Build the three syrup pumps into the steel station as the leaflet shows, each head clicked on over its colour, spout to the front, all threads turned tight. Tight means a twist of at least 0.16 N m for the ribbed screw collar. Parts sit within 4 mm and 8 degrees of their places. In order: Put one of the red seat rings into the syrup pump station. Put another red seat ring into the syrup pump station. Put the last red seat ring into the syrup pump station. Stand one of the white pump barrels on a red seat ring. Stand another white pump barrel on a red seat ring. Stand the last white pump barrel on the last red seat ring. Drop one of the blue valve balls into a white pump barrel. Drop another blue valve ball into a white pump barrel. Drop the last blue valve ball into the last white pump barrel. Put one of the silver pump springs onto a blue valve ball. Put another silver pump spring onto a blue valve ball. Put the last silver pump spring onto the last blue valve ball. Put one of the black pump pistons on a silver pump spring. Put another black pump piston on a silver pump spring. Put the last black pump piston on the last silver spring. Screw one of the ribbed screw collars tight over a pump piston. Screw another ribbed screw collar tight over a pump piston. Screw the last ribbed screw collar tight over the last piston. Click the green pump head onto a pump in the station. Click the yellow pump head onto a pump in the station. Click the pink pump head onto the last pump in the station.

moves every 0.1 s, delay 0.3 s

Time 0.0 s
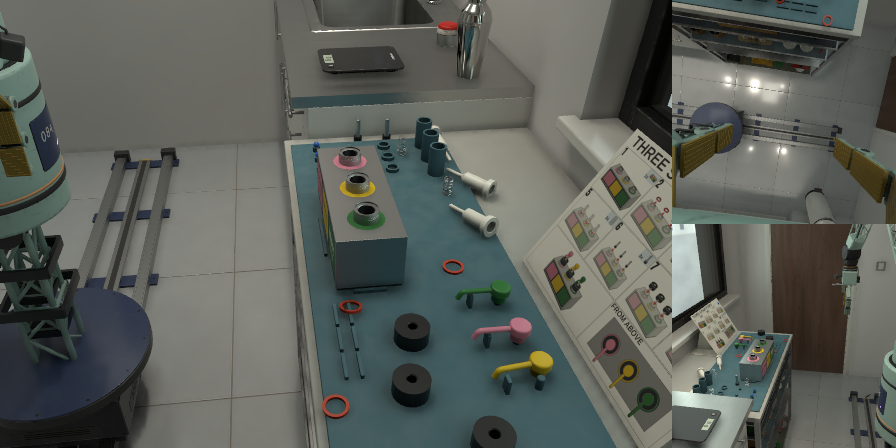C535 R397604402500600500513500401176e359428467

hold
B500497501
B500488505
B500476510
B499465514
B499456517
B498448521
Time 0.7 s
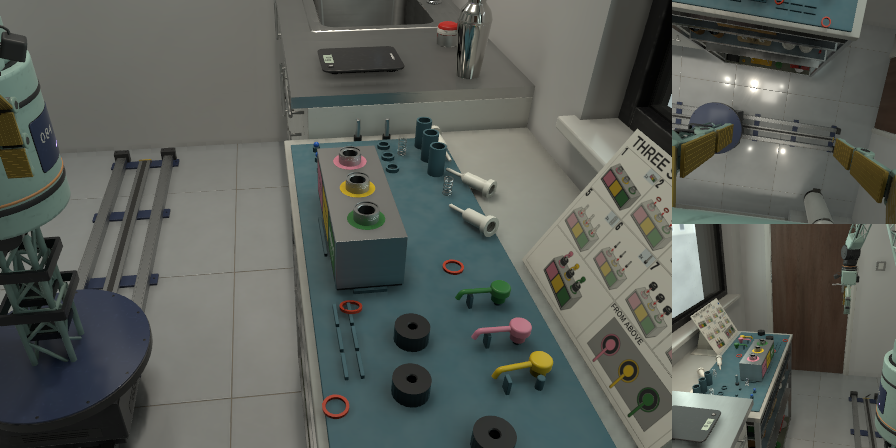C535 R399604398500600499514499401176e361428463

B497442523
B496439524
B495438525
B494440525
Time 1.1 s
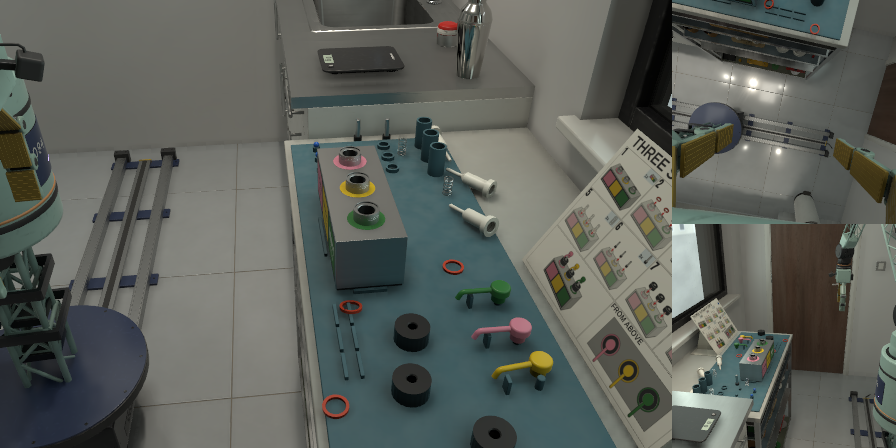C535 R410604382500600499520499402176e368428445

B493445522
B493452519
B494460517
B495470513
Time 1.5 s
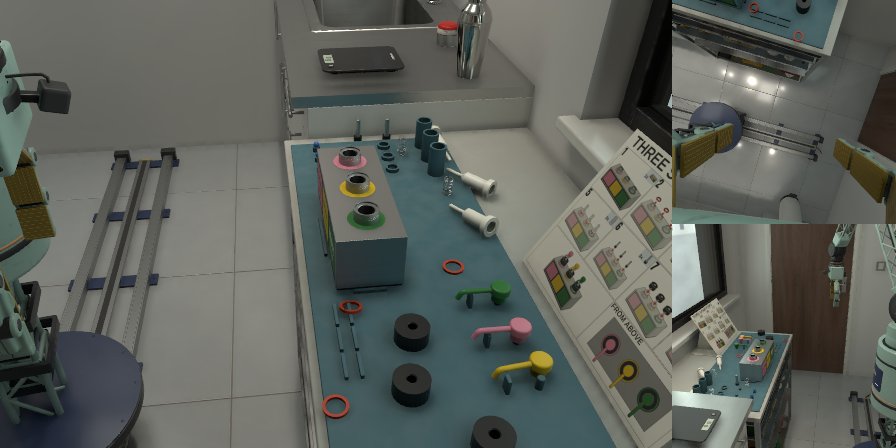C535 R423604364500600500527500404176e376428423

B496480508
hold
hold
hold
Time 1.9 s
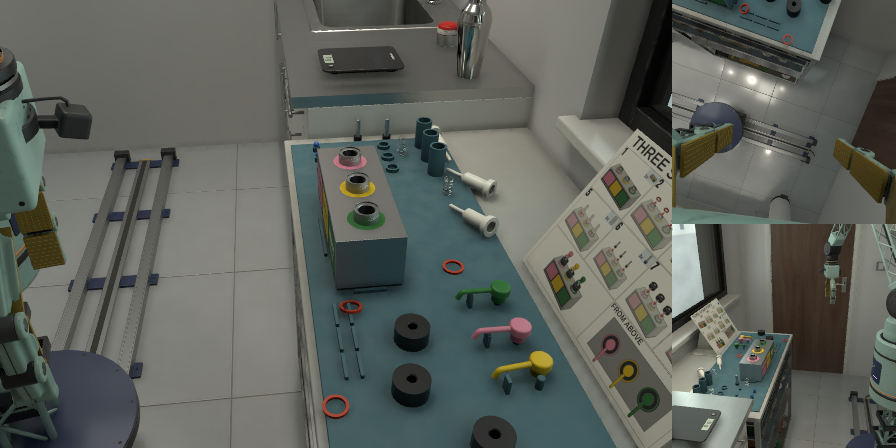C535 R429604354500600500531500405176e381428411

hold
hold
hold
hold
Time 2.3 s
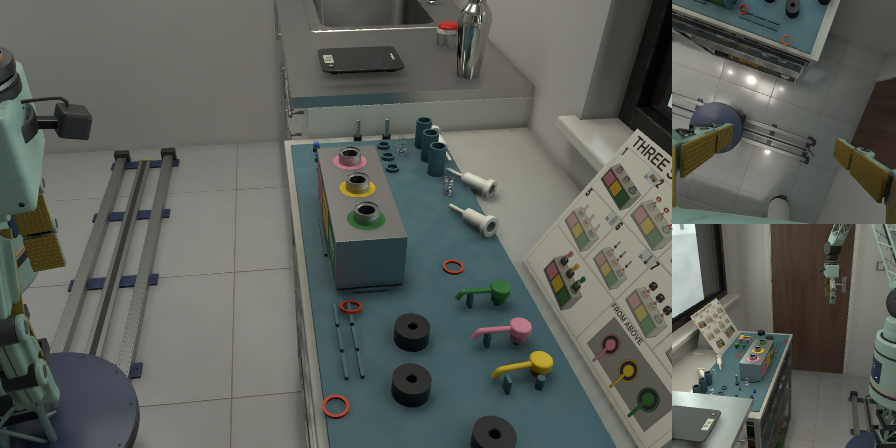C535 R430604354500600500531500405176e380428411

hold
R513506506500500500460
R528513513500501500460
R540520519500501500460
R544521521500500500460
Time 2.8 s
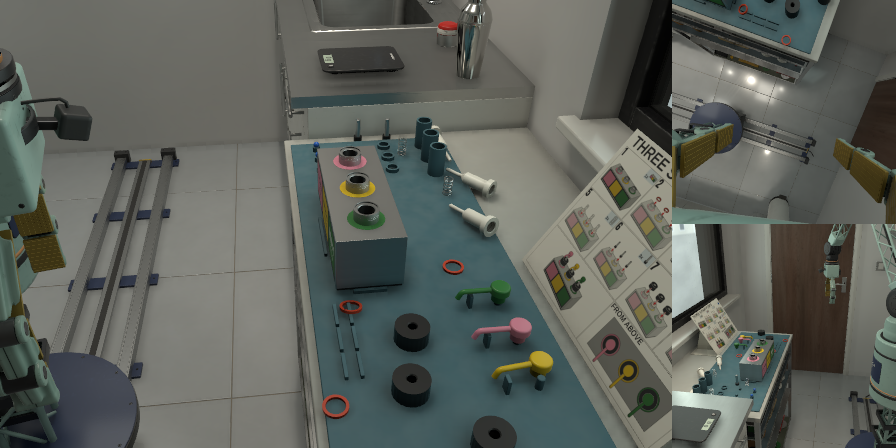C535 R431604355501600500531500405176e382429411

R547522522500500499460
R548523523500501499460
R547522522500501499460
R548522522500501498460
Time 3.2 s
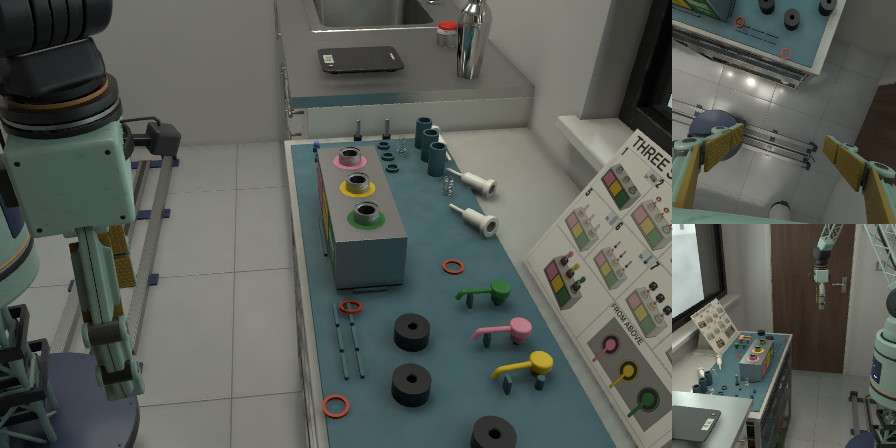C535 R450613364499600500530500405133e397436412

R547523522500501498460
R547522523500501497460
R548522523
R545521521
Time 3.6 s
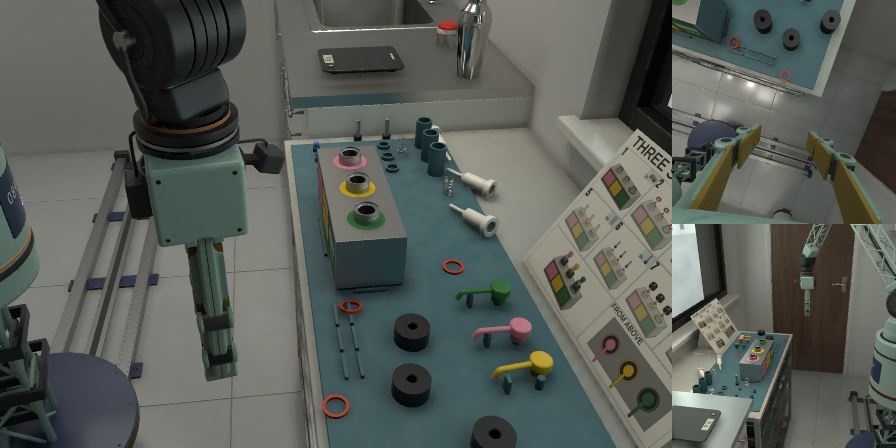C535 R470623373498600500528501404075e413445415

R537518517500500498500
R526513512
R513505506
R504501502
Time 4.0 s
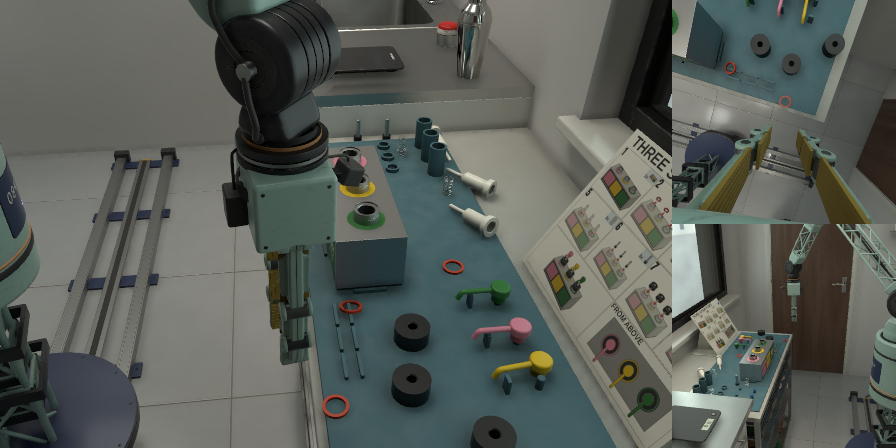C535 R489632382498600500527500404050e427455419

hold
hold
hold
R504495501500502499500
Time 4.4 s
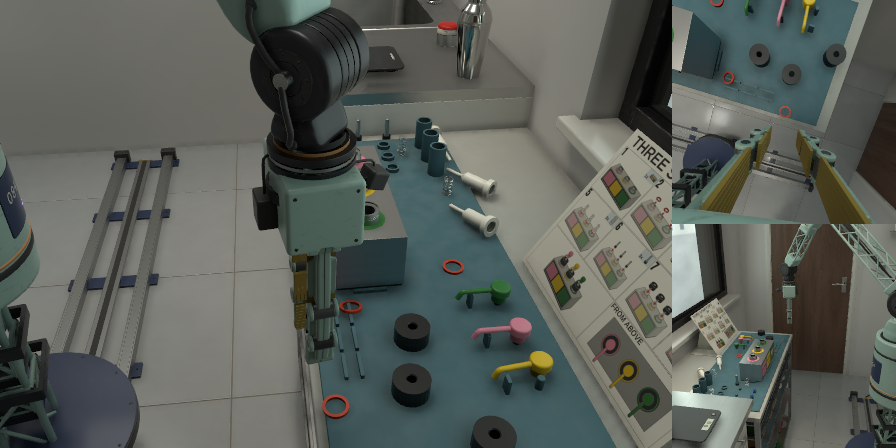C535 R492634384499600500527500404050e429456420

R508495502500505500500
R512512504500508500500
R515535505500511500500
R515547504500513500500
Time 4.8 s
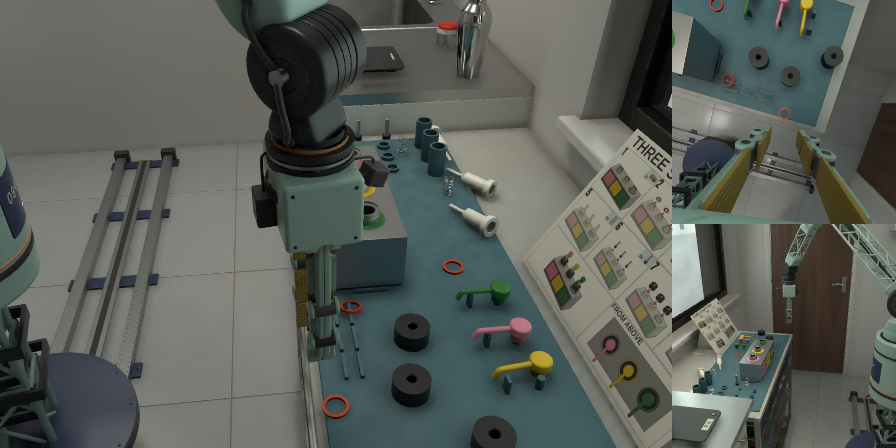C535 R494632385500600500524500403050e429456420

R511545503500513499500
R506536501500510498500
R502526501500506498500
R500515500
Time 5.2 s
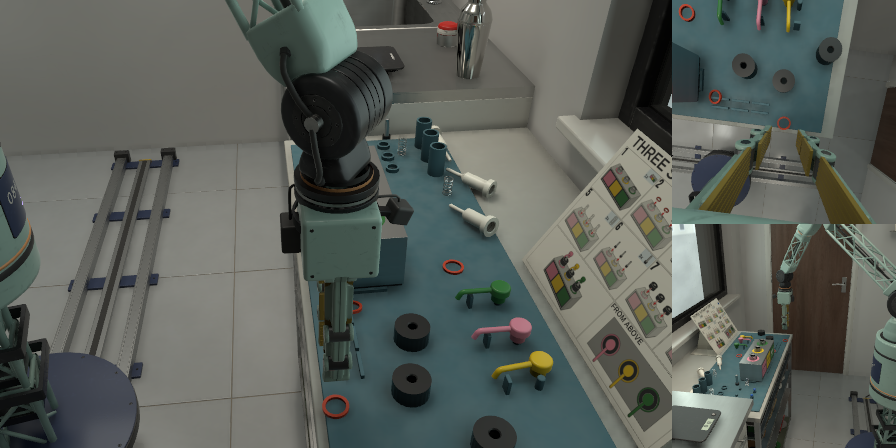C535 R500649386499600500506500400050e439469418

R500508500
R500503500
hold
hold
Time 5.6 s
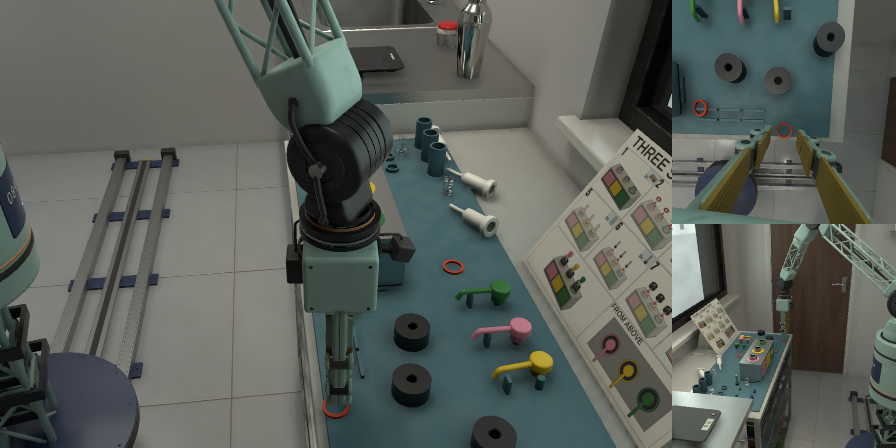C535 R500657387500600500500500400050e443474416

hold
hold
R499510500
R497520499
R498524499
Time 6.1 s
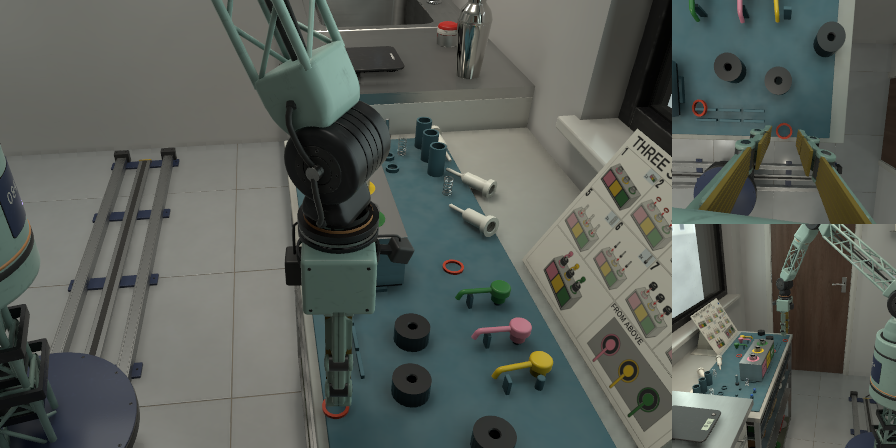C535 R500657387501600500501500400050e443474416

R499520500
R500513500
R500509500
R500505500
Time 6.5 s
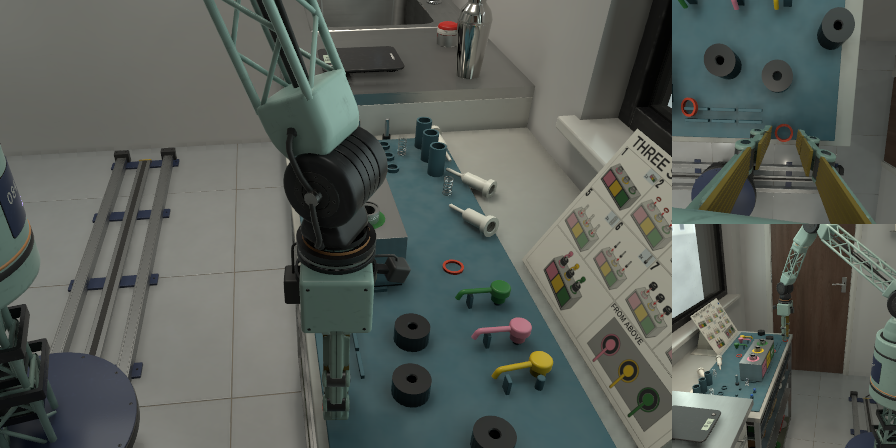C535 R500666386500600500501500400050e446480414

hold
hold
R499499500500501500460
R500500500500501500460
